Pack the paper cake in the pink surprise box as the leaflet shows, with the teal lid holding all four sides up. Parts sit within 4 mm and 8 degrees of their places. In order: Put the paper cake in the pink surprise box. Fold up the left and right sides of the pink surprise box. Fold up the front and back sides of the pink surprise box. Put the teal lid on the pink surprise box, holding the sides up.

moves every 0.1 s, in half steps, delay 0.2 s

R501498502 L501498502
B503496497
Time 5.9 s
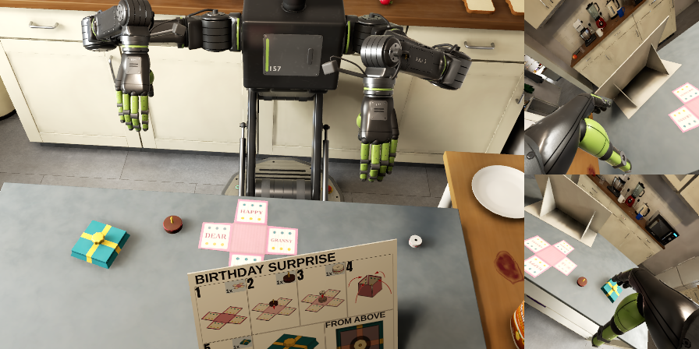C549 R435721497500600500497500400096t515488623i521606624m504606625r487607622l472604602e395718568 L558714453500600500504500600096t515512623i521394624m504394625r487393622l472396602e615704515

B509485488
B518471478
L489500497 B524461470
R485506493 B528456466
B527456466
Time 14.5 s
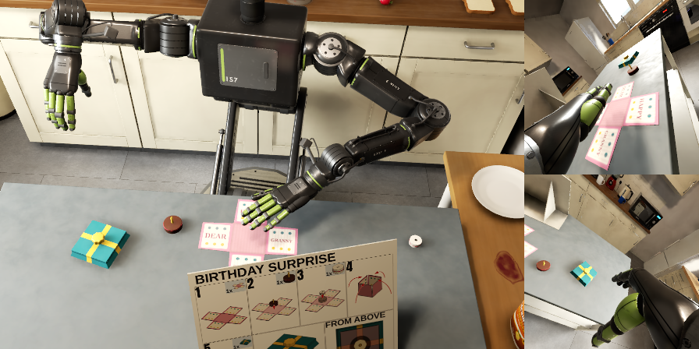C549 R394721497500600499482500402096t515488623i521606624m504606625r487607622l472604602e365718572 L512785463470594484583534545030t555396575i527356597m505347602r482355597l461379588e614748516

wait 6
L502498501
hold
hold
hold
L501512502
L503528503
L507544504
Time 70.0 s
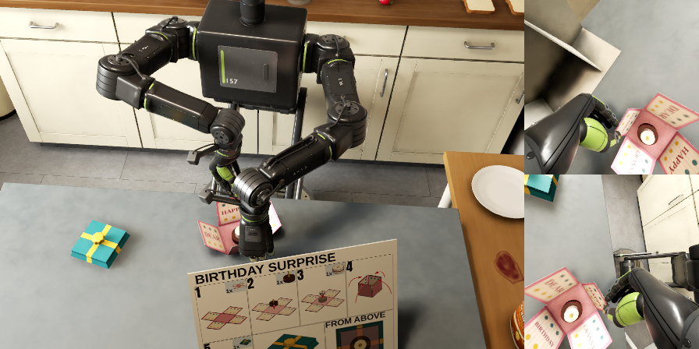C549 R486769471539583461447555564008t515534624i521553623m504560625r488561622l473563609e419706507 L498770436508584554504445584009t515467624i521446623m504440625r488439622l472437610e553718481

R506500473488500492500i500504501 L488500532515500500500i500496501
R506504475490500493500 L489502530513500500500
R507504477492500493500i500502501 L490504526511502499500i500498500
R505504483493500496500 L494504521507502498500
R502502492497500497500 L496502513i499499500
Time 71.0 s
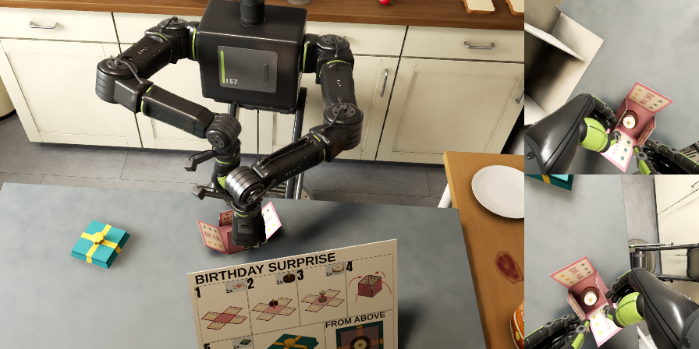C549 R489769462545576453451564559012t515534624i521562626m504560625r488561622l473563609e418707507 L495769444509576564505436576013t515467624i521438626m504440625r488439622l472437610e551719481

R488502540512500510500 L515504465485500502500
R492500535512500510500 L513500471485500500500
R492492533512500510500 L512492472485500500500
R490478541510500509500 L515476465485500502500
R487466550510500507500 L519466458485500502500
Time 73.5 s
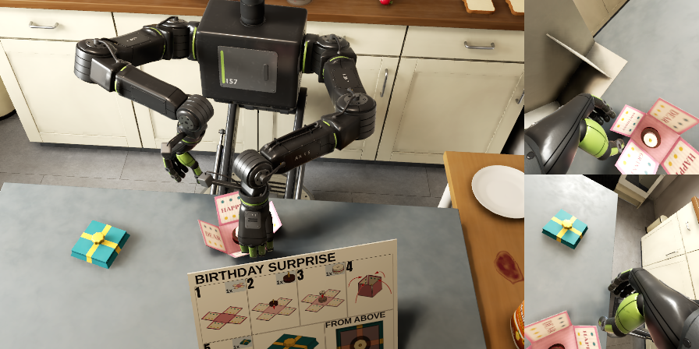C549 R456759473529594482417534543050t514514624i521579625m504579625r488580622l472582610e406700515 L498763436507591542504458591042t515482624i521425626m504425625r487425622l473422609e557713483

R411510455501450519500 L490502534483492501500
R409510454501452519500 L488504534479492502500
R411510455499452518500 L491506531479492502500
R411510455499450518500 L491506529479492502500
R411508455501450519500 L491506529476492503500
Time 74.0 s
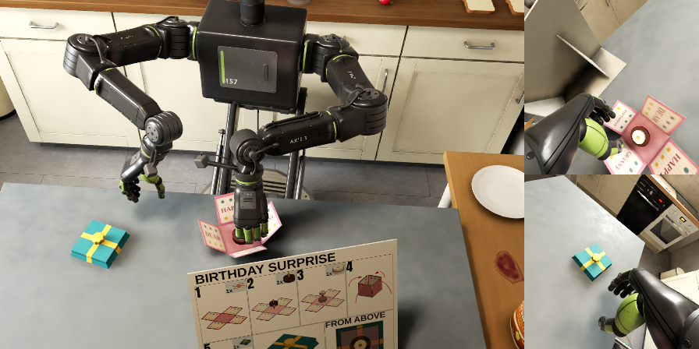C549 R431762461519598494402519502050t515514624i521579625m504579625r488580622l472582610e399700520 L494764444504596526499474597042t515482624i521425626m504425625r487425622l473422609e564710484

R413508455501452517500 L491506529476492503500
R418508459499454516500 L492506527480492502500e495488503
R426508463497458516500 L493506523483492501500
R444506473498468512500 L494504519485494500500
R466502481500480508500 L496502513489496501500
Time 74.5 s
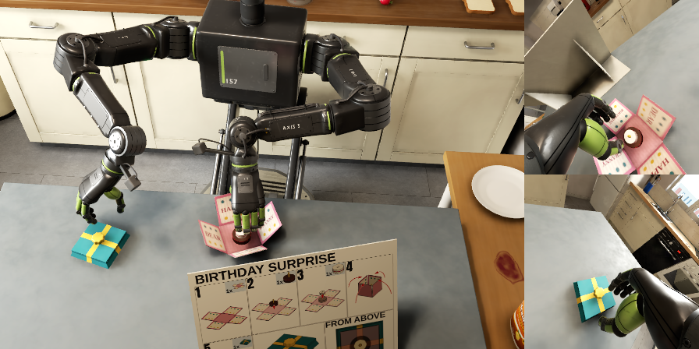C549 R408765450505600500409504459050t515514624i521579625m504579625r488580622l472582610e391704525 L492767450500600506491494599042t515482624i521425626m504425625r487425622l473422609e565708485

R486500490499490504500 L500500506
L503500503
R502498501
hold
hold
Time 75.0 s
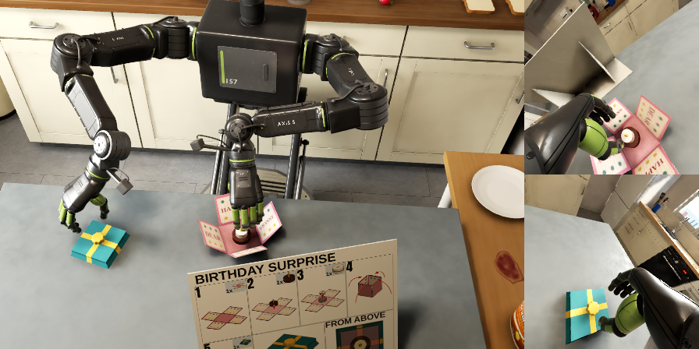C549 R401766446500600500415500448050t515514624i521579625m504579625r488580622l472582610e388706527 L491768452500600500489500599042t515482624i521425626m504425625r487425622l473422609e564707485

hold
hold
R504496501 L504500499
hold
L504498501
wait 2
L503514503
L505530506
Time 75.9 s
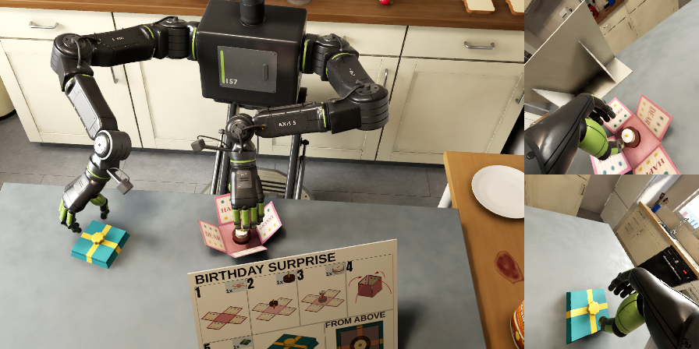C549 R401766446500600500415500448050t515514624i521579625m504579625r488580622l472582610e388706527 L491768452500600500489500599042t515482624i521425626m504425625r487425622l473422609e564708485

L505538506
L503536505
L503532505
L503524503
L503522503
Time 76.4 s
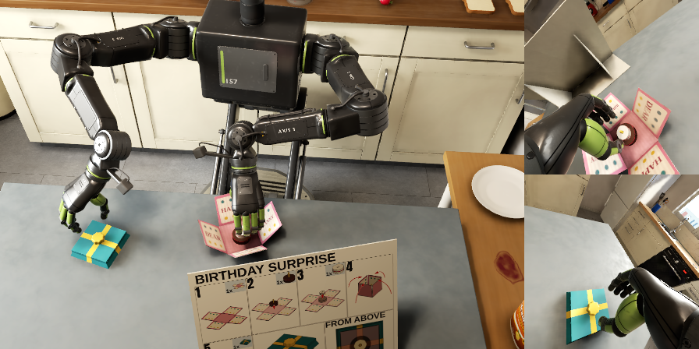C549 R401766446500600500415500448050t515514624i521579625m504579625r488580622l472582610e388706527 L492775452500600500489500599042t515482624i521425626m504425625r487425622l473422609e564712484

L502520501
L501520502
L501518502e494504498
L501510502
hold
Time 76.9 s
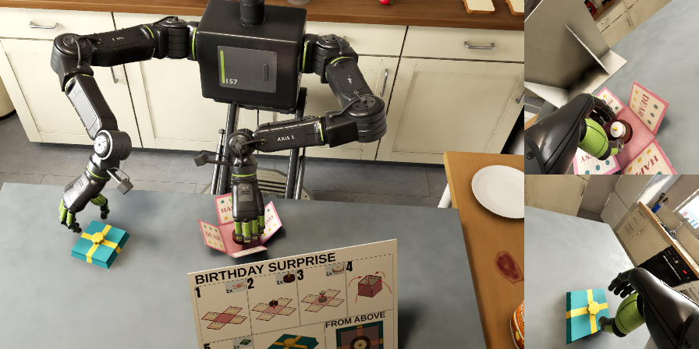C549 R401766446500600500415500448050t515514624i521579625m504579625r488580622l472582610e388706527 L492782453500600500489500599042t515482624i521425626m504425625r487425622l473422609e564715483

L502498501
hold
Lt500494500i500506500m500506500r500506500l500507500
Lm500511500l500511500
Lt500494500i500507500m500507500r500506499l500506500
Lt500495500i500506500m500505500r500506499l500504500
Lt500496500r500505500
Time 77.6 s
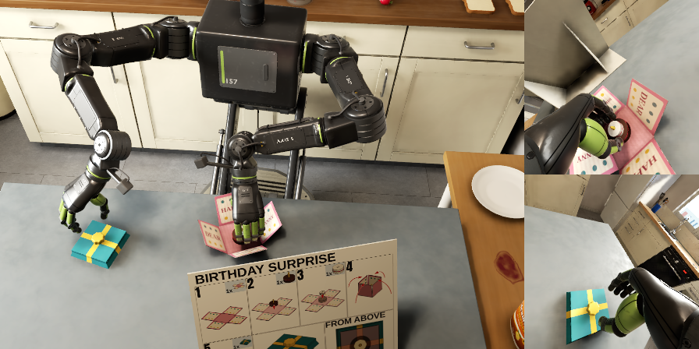C549 R401766446500600500415500448050t515514624i521579625m504579625r488580622l472582610e388706527 L492783452500600500489500599033t515477624i521430626m504430625r487429622l473429609e564715483

Lt500500499m500501500r500505500l500504500
Lt500496499i500504499r500505500l500505500
Lt501492498i500505498m500501499
hold
Lt501492499i500505499m500502500r500502500l500502500
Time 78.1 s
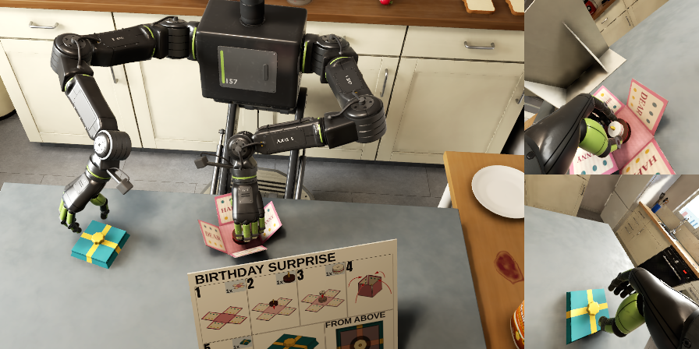C549 R401766446500600500415500448050t515514624i521579625m504579625r488580622l472582610e388706527 L492783452500600500489500599026t515475624i521434626m504435625r487437621l472435609e564715483

Lm500502500
Li500506499
Lt501492498i499507498m500503499r500501500l500501500
L501498502
Lt501493498i499506498
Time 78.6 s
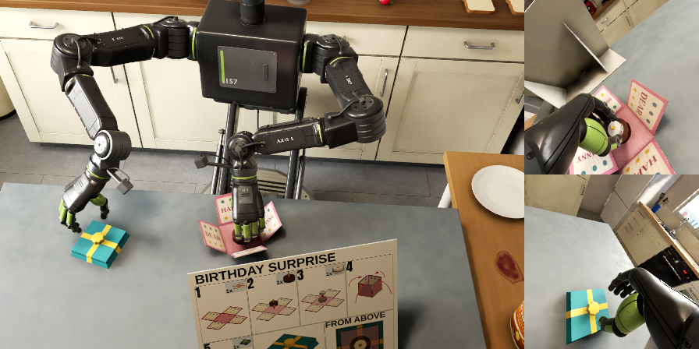C549 R401766446500600500415500448050t515514624i521579625m504579625r488580622l472582610e388706527 L492783452500600500489500599024t515473624i521434626m504435625r487440621l472438609e564715483

L499498504
L498498506t501492498
L498498506t501491498i500506499
L498496506
hold
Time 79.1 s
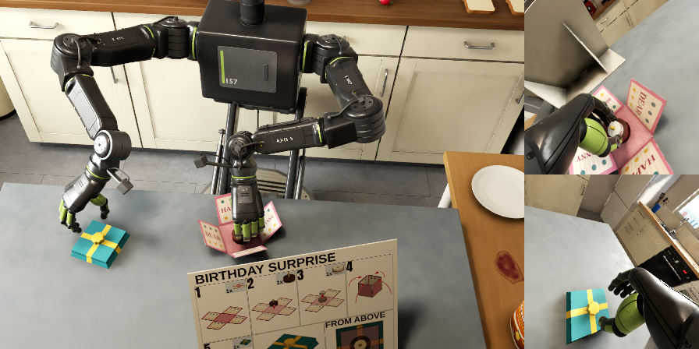C549 R401766446500600500415500448050t515514624i521579625m504579625r488580622l472582610e388706527 L492783453500600500489500599023t515474624i521435625m504436625r487441621l472439609e563715483

L501498504
hold
hold
hold
Lt500496499i500503499m500501499
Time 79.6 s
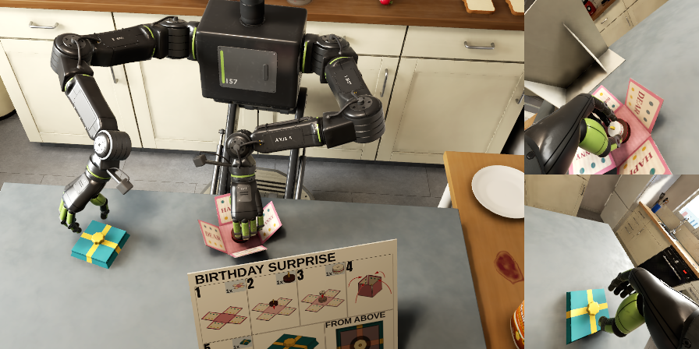C549 R401766446500600500415500448050t515514624i521579625m504579625r488580622l472582610e388706527 L491783454500600500489500599023t515473624i521435626m504436625r487441621l472439609e563715483

Lt500501500i500501500m500501500
Lt500502500i500498500m500498500r500498500l500498500
Lt500504500i500496500m500495500r500495500l500495500
Lt500508500i500490500m500490500r500487500l500487500
Lt500505500m500492500r500490500l499487500
Li500496499r500490500l500490500
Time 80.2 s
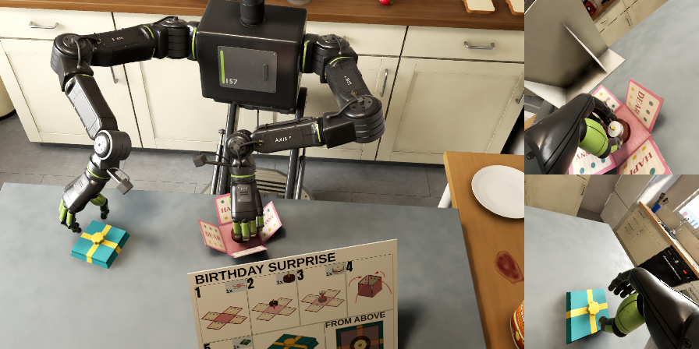C549 R401766446500600500415500448050t515514624i521579625m504579625r488580622l472582610e388706527 L491783454500600500489500599030t515477624i521432626m504432625r487437621l472435609e563715483

L502494501
L502480501
L502464501
L501446502499500502500
L503436503
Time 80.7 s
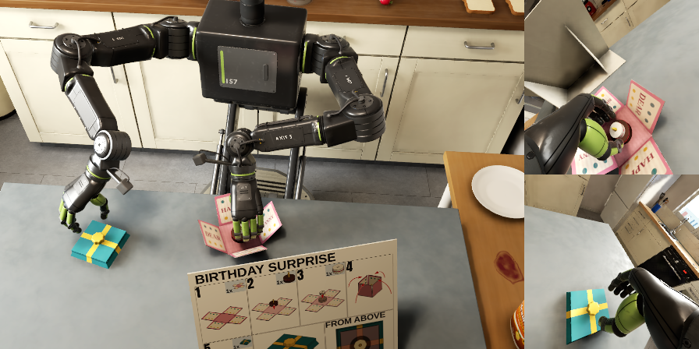C549 R401766446500600500415500448050t515514624i521579625m504579625r488580622l472582610e388706527 L491781453500600500489500599041t515481624i521426625m504425625r487425621l472423609e563715483

L504444501
L502462501
L501480502
hold
hold
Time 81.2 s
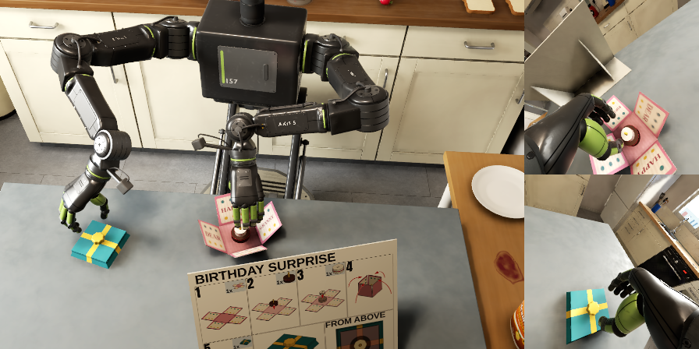C549 R401765446500600500415500448050t515514624i521579625m504579625r488580622l472582610e388706527 L491768454499600500489500599041t515481624i521426625m504425625r487425621l472423609e565709485

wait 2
R504514501
R504532499
R505546497
R505548497
R504546501 L502498501
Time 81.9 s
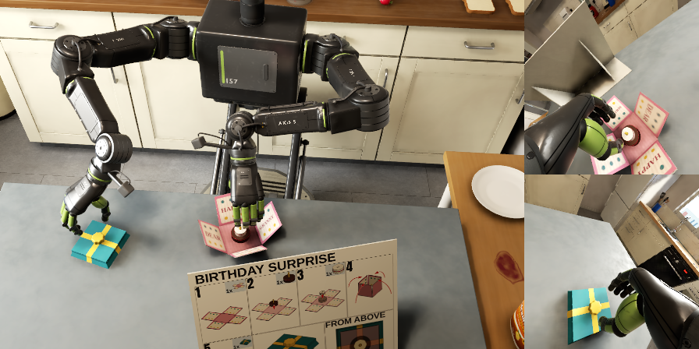C549 R401769446500600500415500448050t515514624i521579625m504579625r488580622l472582610e388707526 L491768454499600500489500599041t515481624i521426625m504425625r487425621l472423609e565708485

R503540503 Le498494501
R501530502
R502520501
R502508501
hold
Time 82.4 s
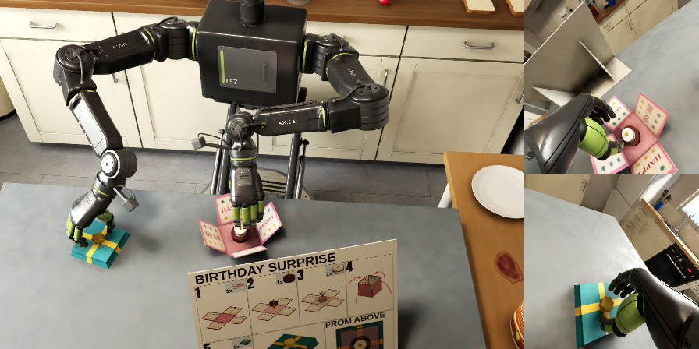C549 R402781445500600500415500448050t515514624i521579625m504579625r488580622l472582610e388712524 L491768454500600500489500599041t515481624i521426625m504425625r487425621l472423609e565707485

hold
Rt500513500i500488500m500488500r500488500l500490499
hold
Rt500512500i500488500m500488500r500487499l500490500
R501500502t501498500i500488500m500489500r500492500l500488500
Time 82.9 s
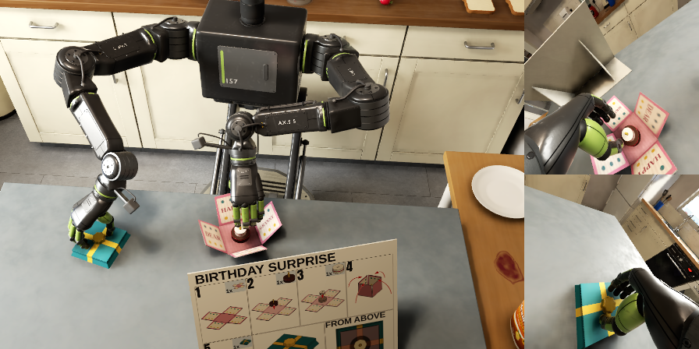C549 R402782445500600500415500448039t514520624i521574626m504573625r488573622l472576609e388713524 L491768454499600500489500599041t515481624i521426625m504425625r487425621l472423609e565708485

Rt501504499i500499500m500500499r500497500l500495500
Rt502512497i500497498m500501499
R501500502500500500500t502521494i499495497m500501498
Rt502518495
Rt502517495i499488497m500494499r500497500l500497500
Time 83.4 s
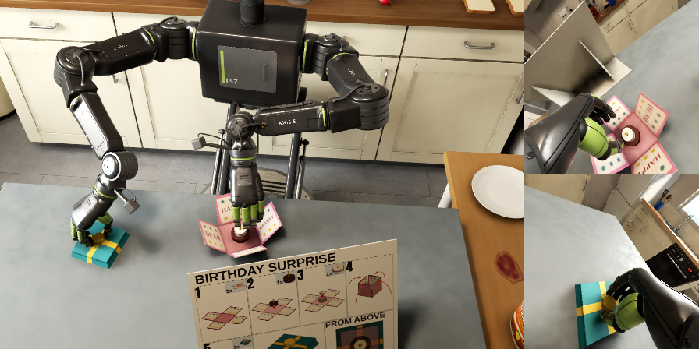C549 R402782445500600500415500448024t515527624i521566625m504565624r488564622l472566609e388713524 L491768454499600500489500599041t515481624i521426625m504425625r487425621l472423609e565708485

hold
Rt502516496
Rt502517495i500487496m500494498r500498500l500498500
hold
R501492502
R501476502
R502454501
R502438501
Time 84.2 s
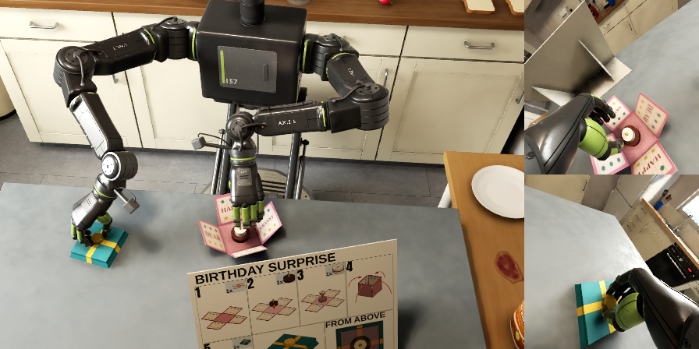C549 R402781445500600500415500448021t515529623i522566625m504564625r488561622l472562609e388713524 L491768454500600500489500599041t515481624i521426625m504425625r487425621l472423609e565708485

R502430501
R502430501
R502440501
R502456501
R504472501
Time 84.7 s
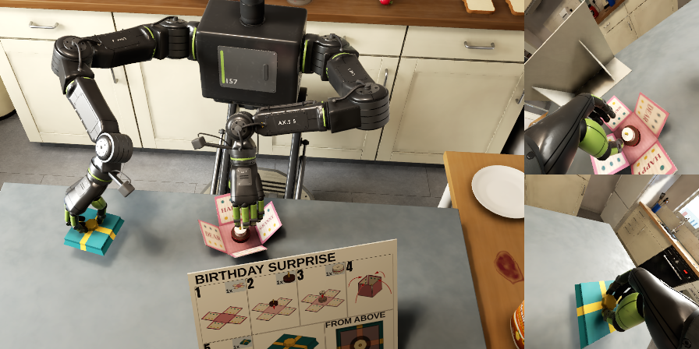C549 R402766445500600500415500448021t515529623i522566625m504564625r488560622l472562609e388707526 L491768454499600500489500599041t515481624i521426625m504425625r487425621l472423609e565707485

hold
R501496502
hold
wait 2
R519494508495494496500 L519494493502506513500t500506500i500494500m500494500r500494500l500494500
R537490515490488491500 L534490483505512526500t500518500i500482500m500482500r500484501l501486500
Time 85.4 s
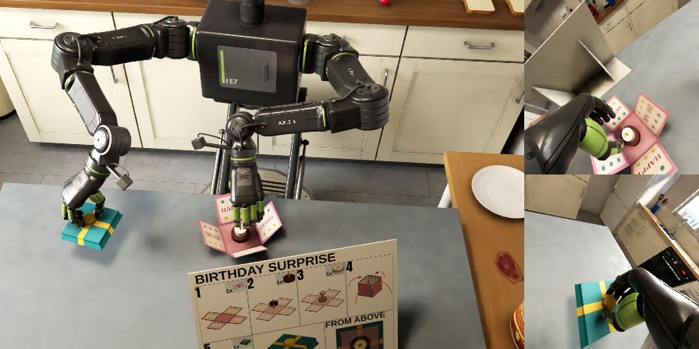C549 R402761445500600500415500448021t515529623i522566625m504564625r488560622l472562609e389705527 L491768454500600500489500599041t515481624i521426625m504425625r487425621l472423609e565708485

R560486524486480485500 L551488478506516535500t500519500i500480500m500481500r500483501l501484498
R577484529480472482500 L555486477507518540500r500486500l501491498
R586482534477468479500 L556488475506520542500r500493499l500494498
R590482535476466476500 L552488474506520542500
R593484536476466474500e473510534 L552490472508518542500m500499500
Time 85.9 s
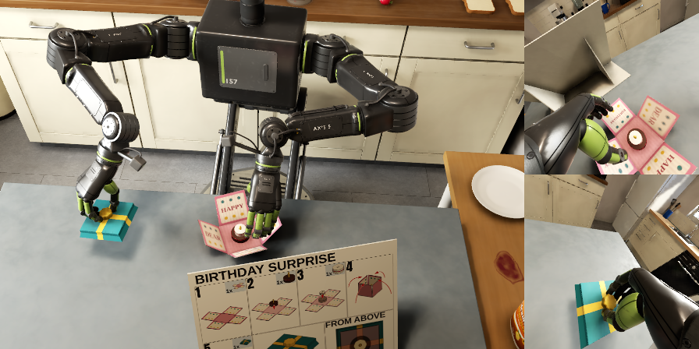C549 R413759449510599490423502436021t515529623i522566625m504564625r488560622l472562609e383705533 L499766449476597506501494600079t515500624i521406625m504406625r487407622l473407608e586714490

R593484536476464474500e479512529 L552492474508518542500
R594482535476464474500e480518523 L550500473508520542500
R594486535476466474500e485522514 L545510474508520542500
R590492533481472480500 L539522474506520542500
R584500532486478483500 L537534476507518540500
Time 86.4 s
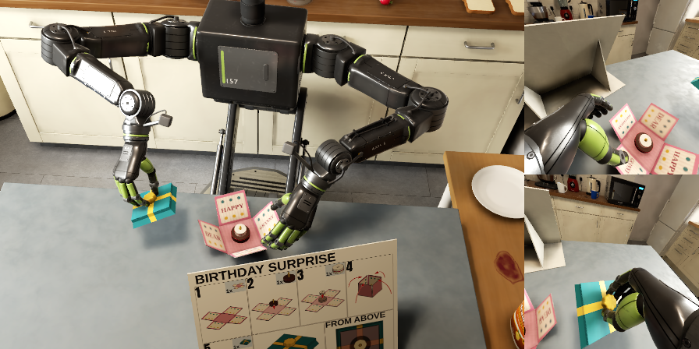C549 R439755458537590476448499415021t515529623i522566625m504564625r488560622l472562609e377708541 L511764443443580520522491597082t515501624i521405625m504405625r487404622l473405607e606726502

R579510528491488489500 L533544474509518540500
R572516526i499488497m501494498 L526550476507518540500
R554514521 L520544483504516535500
R535508515500498500500 L514530489503510526500
R514502508 L505512497502506513500
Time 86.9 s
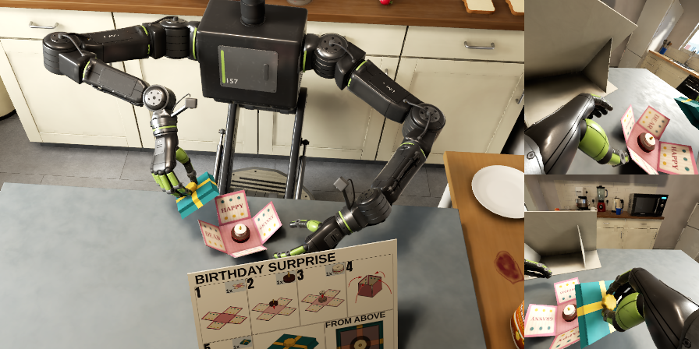C549 R462756465551582473462494408021t515529623i522566625m504564625r488560622l472562609e379712536 L519772436423552536540496592082t515501624i521405625m504405625r487404622l473405607e607744505

R503500505
hold
hold
hold
hold
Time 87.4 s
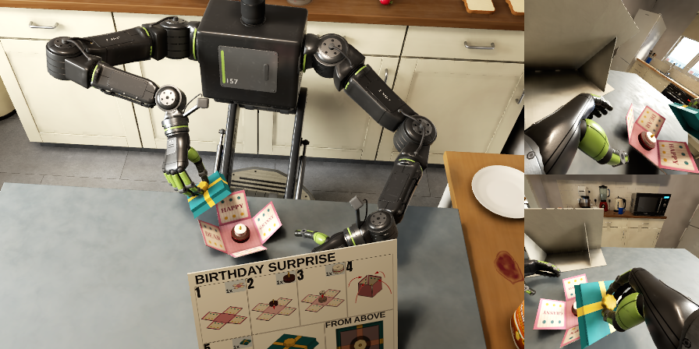C549 R467757467552582474462494408021t515529623i522566625m504564625r488560622l472562609e381712532 L521776434419542541545500589082t515501624i521405625m504405625r487404622l473405607e603751504

hold
R497498503 L497496503
R495498503 L495496503
hold
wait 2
R500508500500502500500 L494500507
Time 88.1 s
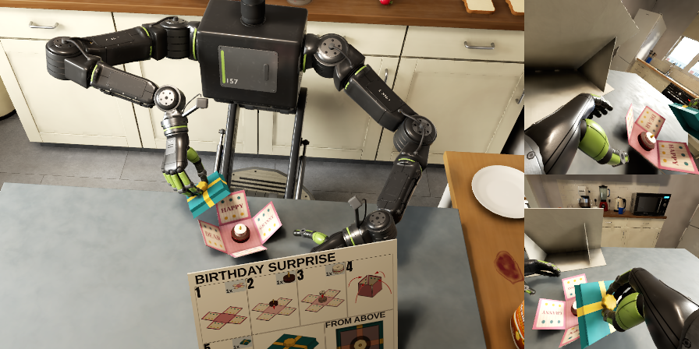C549 R466757467552582474462494407021t515529623i522566625m504564625r488560622l472562609e381712533 L520776434419542541545500589082t515501624i521405625m504405625r487404622l473405607e603751504

R501522498500504500500e503508490 L488504513
R501534496501504498500e506514487 L480508519
R502538494501504498500 L476508524
R502536494 L474508525
R504528495500504500500 L477506522
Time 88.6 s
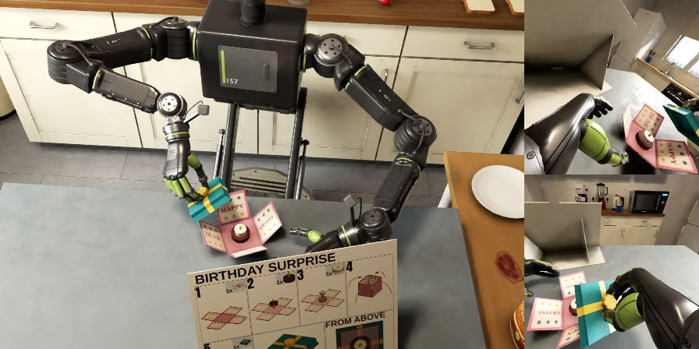C549 R467763466551581473460495408021t515529623i522566625m504564625r488560622l472562609e382714531 L517777437419542541545500589082t515501624i521405625m504405625r487404622l473405607e604751504

R508518494 L482504518
R514510494 L488502513
R516502494 L486500512
R517496493 L484498510498500499500
R517488491 L480496511
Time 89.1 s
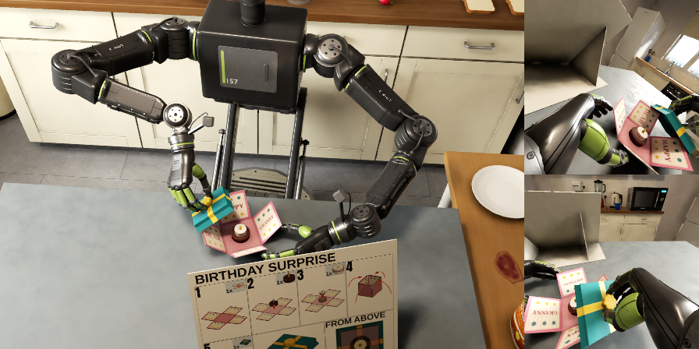C549 R469769463551581472458495409021t515528623i522566625m504564625r488560622l472562609e384718527 L512779441419542541545500589082t515501624i521405625m504405625r487404622l473405607e605752505

R517482493501500502500 L479492513
R517478493502500507500t503517495m500493497 L479488513
R519480491503500509500 L482486511
R522480490505500510500 L483486509
R522482490505500510500 L483488509
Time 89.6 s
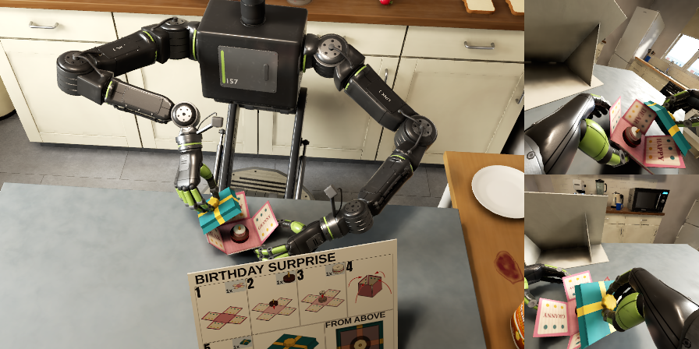C549 R474765461548583473458495409021t515528624i522566625m504564625r488560622l472562609e389715523 L508778444419543541545500589082t515501624i521404625m504405625r487404622l473405607e604752505

R522482490503500509500e533474481 L480490511
R522484490505500510500e535472481 L478494512
R522486488505500510500e539476480 L477496514
R524490489505500510500 L477500514
R526492489505500510500 L477504514
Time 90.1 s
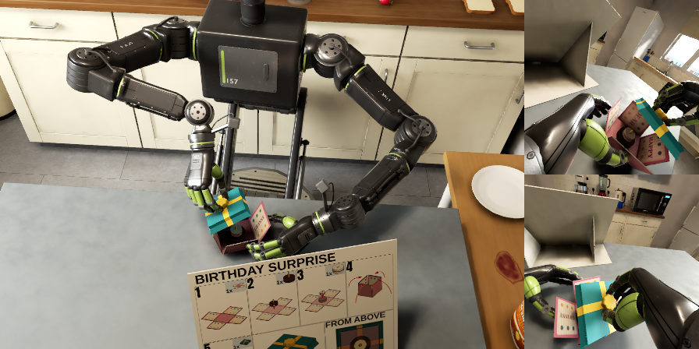C549 R480762457540589478459496409021t515528624i522566625m504564624r488560622l472562609e398708517 L503776446419543541545500589082t515501624i521404625m504405625r487404622l473405607e604751504

R527492487505500510500 L478506512
R527494487505500510500 L479508513
R525496487505500512500 L482510511
R517498491506500514500 L485508508
R509502497507500517500 L489506507
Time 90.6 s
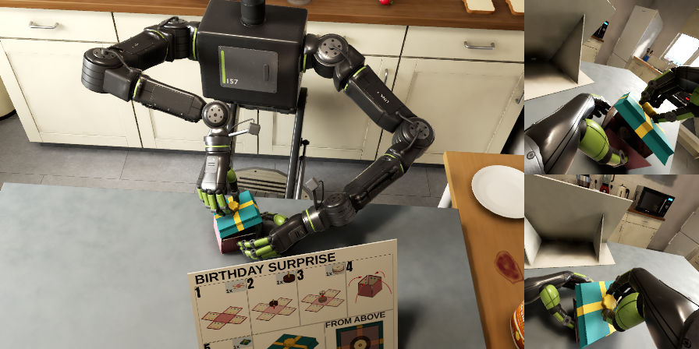C549 R487761454531593483459497409021t516528624i521566625m504564624r488560622l472562609e409704512 L497778449419543541545500589082t515501624i521404625m504405625r487404622l473405607e602752503

R507506498509500517500 L494504505i500501501
R507508498511500520500 L497502503
R507510496511500520500 L499502502
R507512496511500520500
R507512498511500520500
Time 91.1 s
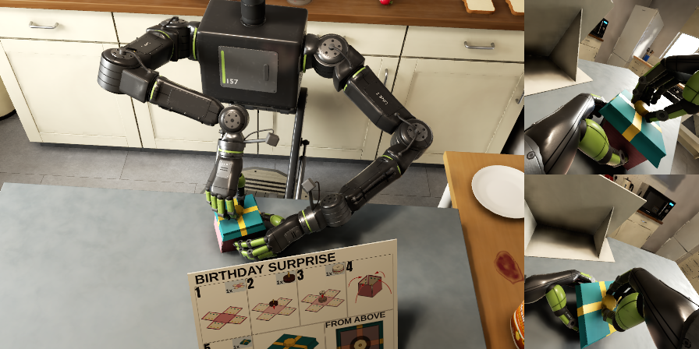C549 R489763452515598491460498409021t516528624i521566625m504563624r488560622l472562609e420702508 L496780450419543541545500589082t515501624i521404626m504405625r487404622l473405607e601753503

R506510500509500519500
R499502502505500512500t501517495i499487496m501494498
R494494505
R492492506
hold
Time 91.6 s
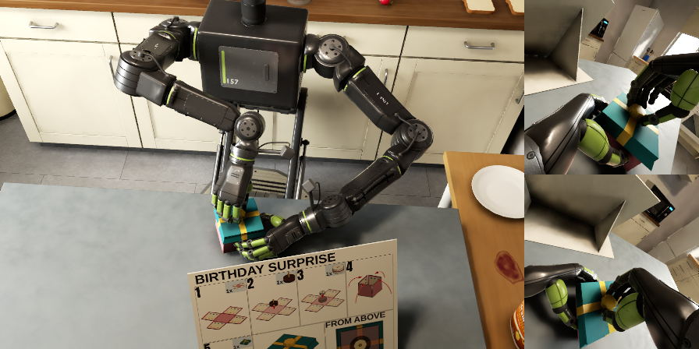C549 R490765452500600499460499409021t516528624i521566625m504564624r488560622l472562609e431701506 L496780450419543541545500589082t515502624i521405626m504405625r487404622l473405607e601753503

hold
hold
L509498497t500502500i500498499m500498500r500498500l499497499
L522498490
L530496484i500498500
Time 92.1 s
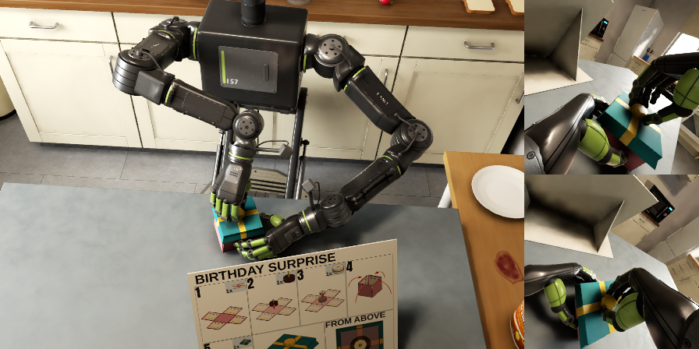C549 R490765452501600499460499408021t515528624i521565625m504564624r488560622l472562609e430701506 L496780450419543541545500589082t515502624i521405626m504405625r487404622l473405607e601753503

L531494480e505496504
L540492470
L550490459
L553490455
L548490458
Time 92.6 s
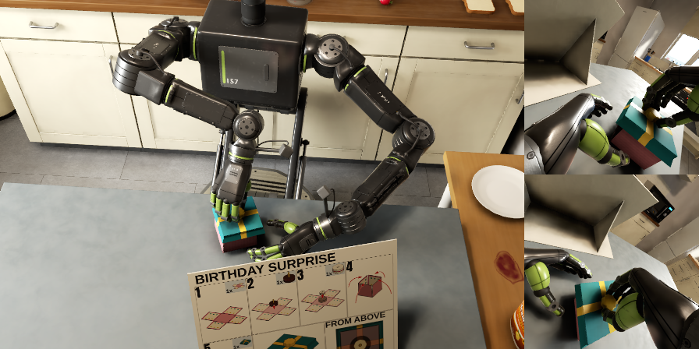C549 R490765452501600499460499408021t515528624i521565625m504564624r488560622l472562609e430701506 L506779443419543541545500589086t515504624i521402626m504403625r487402622l472402606e603753504

L537490467
L523492478
L511494491
hold
hold
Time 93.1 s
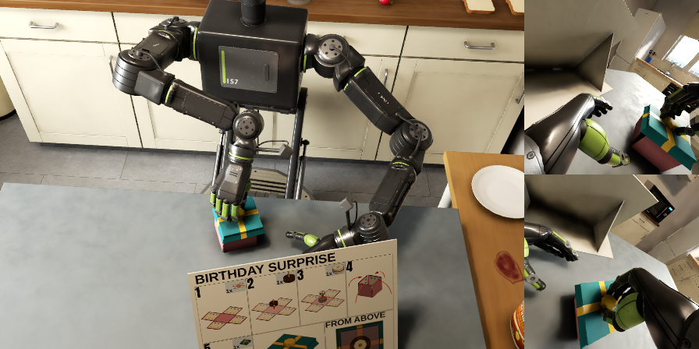C549 R490765452501600499460499408021t515528624i521565625m504564624r488560622l472562609e430701506 L516777433419543541545501589086t515504624i521402626m504403625r487402622l472402606e601753502

hold
R497500503
R497504503
R496506505
R496506505
R494504505
R494504505
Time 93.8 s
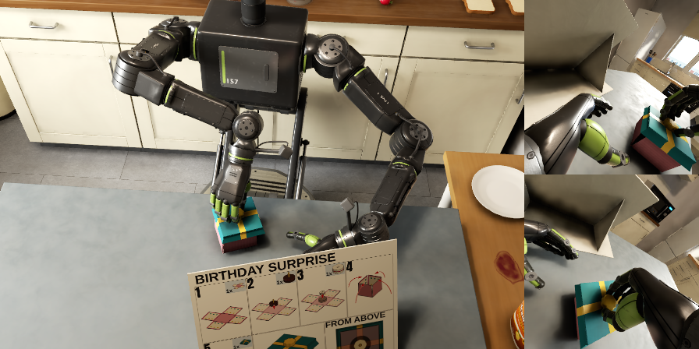C549 R489766453501600499460499408021t515528624i521565625m504564624r488560622l472562609e429701506 L516777433419543541545501589086t515504624i521402626m504403625r487402622l472402606e601753502

R496502505
hold
hold
hold
R499502502
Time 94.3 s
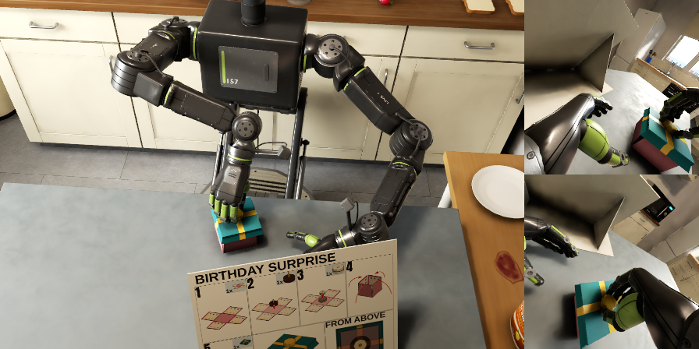C549 R489767453501600499460499408021t515528624i521565625m504564624r488560622l472562609e429702506 L516777433419543541545501589086t515504624i521402626m504403625r487402622l472402606e601753502

R499506502
R499498502
hold
hold
R497498503
hold
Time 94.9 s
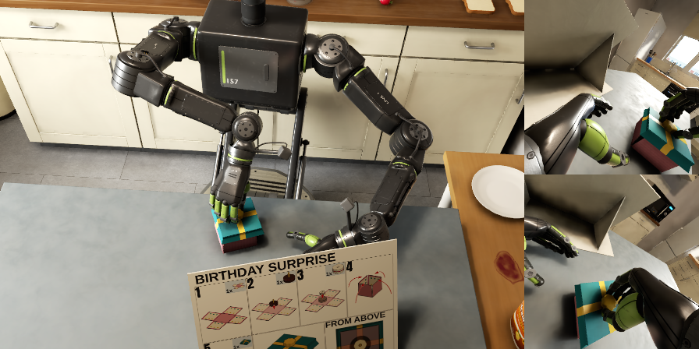C549 R489767453501600499460499408021t515528624i521565625m504564624r488560622l472562609e429702506 L516777433419543541545500589086t515504624i521402626m504403625r487402622l472402606e601753502

hold
L483500514t500498500i500501500m500502500r500502500l500501501
L467502528t500495501m500501500
L453504538t501491501i500503500m500503500
L448506541500502500500t501500500i500501500m500501500
L445508544t500503500
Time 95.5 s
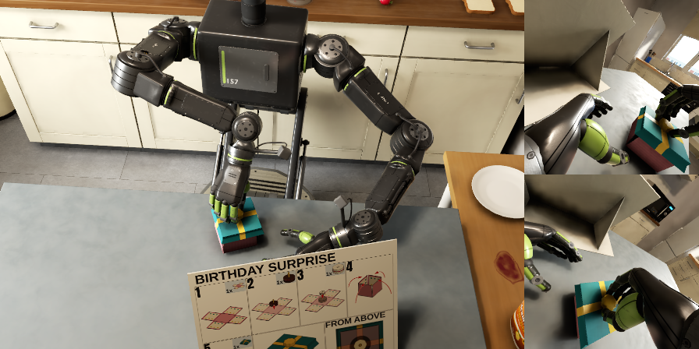C549 R489767453501600499460499408021t515528624i521565625m504564624r488560622l472562609e429702506 L512778437419543541545500589082t515500625i521404626m504404625r487404622l472405607e601753503

L447506543
R499498502 L457504533
L468500524e495496494
L476498516e495496494
L481498513e495496494
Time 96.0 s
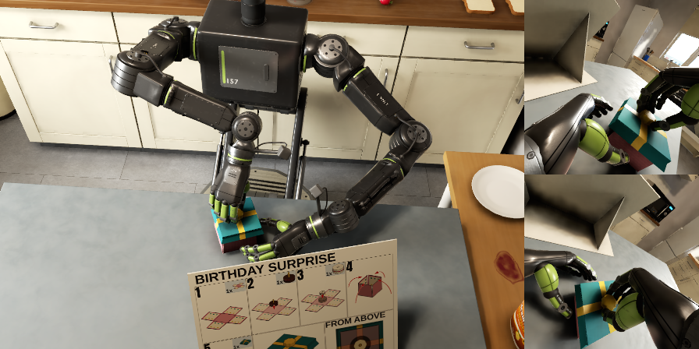C549 R489767453501600499460499408021t515528624i521565625m504564624r488560622l472562609e429702506 L499780446420543542546500589082t515502625i521405626m504405625r487404622l472405607e601755503

L481498513
L482496511
L483498509
L484498510
L489498507t500499499
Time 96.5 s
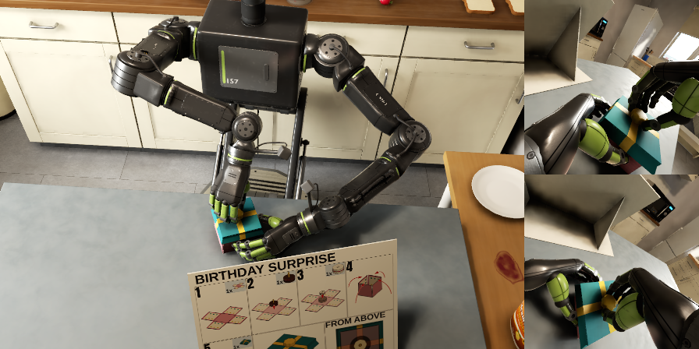C549 R489767453501600499460499408021t515528624i521565625m504564624r488560622l472562609e429702506 L494780449420542542546500589082t515502625i521405626m504405625r487404622l472405607e600753502

L494498505t500498500i500501500m500501500r500506500l500503501
Lt501493501i500503500m500502500
hold
Lt501496500i500503500m500503500r500503500l499500500
Lt500503499i500501500m500501500l500499500
